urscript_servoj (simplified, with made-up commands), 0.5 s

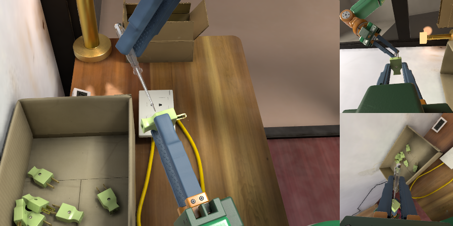R joints 95 48 -51 103 84 -98 -72, 444 -150 307, 56 26 -79, -63 -48 -61, 12. L joints 15 -4 -2 102 94 -63 -158, 411 -46 262, 32 -90 31, 11 -29 -95, 25. Torso joints 414. Camera 423 257 642, -4 -66 -75, -100 5 1
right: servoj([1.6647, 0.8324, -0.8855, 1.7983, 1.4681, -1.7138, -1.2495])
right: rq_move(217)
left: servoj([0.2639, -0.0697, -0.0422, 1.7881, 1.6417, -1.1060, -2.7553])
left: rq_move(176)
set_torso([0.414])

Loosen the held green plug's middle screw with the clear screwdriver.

right: servoj([1.6583, 0.8216, -0.8913, 1.8249, 1.4604, -1.7095, -1.2165])
right: rq_move(254)
left: servoj([0.2621, -0.0814, -0.0334, 1.7872, 1.6298, -1.1188, -2.5366])
left: rq_move(255)
set_torso([0.415])
